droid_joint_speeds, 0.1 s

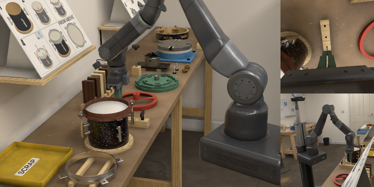R joints -17 44 86 0 50 -5, 564 88 937, 0 0 -100, 37 -93 0, 4. Torso joints 509. Base. Camera -594 1350 1618, 60 -72 -36, -78 -63 -3

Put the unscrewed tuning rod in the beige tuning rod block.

[0.00, 0.02, 0.04, 0.00, -0.06, 0.00, 1.00, 0.000, 0.000, 0.000, 0.00]
